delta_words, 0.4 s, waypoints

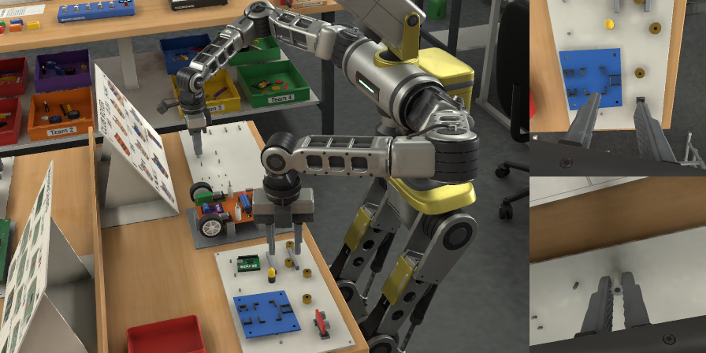R -232 920 1654, 0 100 0, -24 0 97, 12. L 1 798 1031, 0 100 0, 100 0 -2, 38. Base. Camera 948, -2 53 85, 100 5 0

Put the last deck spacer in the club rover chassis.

R right 2 up 16 near 3 tipaway 0 close 12 L right 0 B500500500
